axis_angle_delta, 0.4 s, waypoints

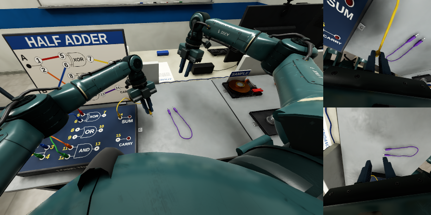R 533 -327 200, -3 19 -98, -97 -25 -2, 31. L 434 -104 117, -39 -11 -91, 24 -97 1, 11. Base. Head -22 50. Camera 100 -29 535, 60 -24 -77, -38 -93 0

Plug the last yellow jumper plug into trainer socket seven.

right position: 0.0 0.0 0.0
left position: 3.1 7.6 4.7; rotation: 0.03 -0.66 -0.75 31.1; gripper: 0.0
base: 0.0 0.0 0.0
